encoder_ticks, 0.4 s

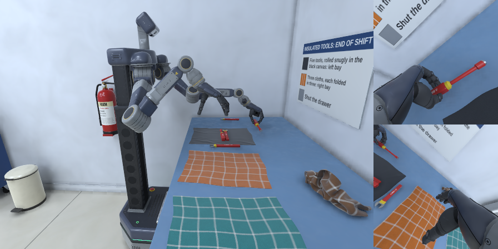R joints 78 62 -54 114 61 -97 15, 432 -360 1067, 0 0 -100, 100 0 0, 96, tips 15 -12 123, 21 106 124, 4 106 125, -13 107 122, -28 104 102. L joints -28 64 63 41 -45 -45 -12, 735 107 880, 9 0 -100, -100 1 -9, 18, tips 15 -28 124, 23 -61 125, 7 -61 125, -10 -42 56, -22 -41 51. Torso joints 602. Base. Camera 420 -1226 1282, -12 95 -30, 99 11 -4
2940,2748,1438,3349,2743,947,2215,96,15,-12,123,21,106,124,4,106,125,-13,107,122,-28,104,102,1728,2776,2760,2518,1538,1533,1912,18,15,-28,124,23,-61,125,7,-61,125,-10,-42,56,-22,-41,51,602,0,0,2048

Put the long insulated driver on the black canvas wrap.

2939,2749,1439,3349,2742,947,2215,96,15,-12,123,21,106,124,4,106,125,-13,107,122,-28,104,102,1553,2704,2803,2770,1596,1439,1855,3,18,-59,112,21,-46,119,6,-47,119,-10,-42,56,-21,-41,51,602,0,0,2048
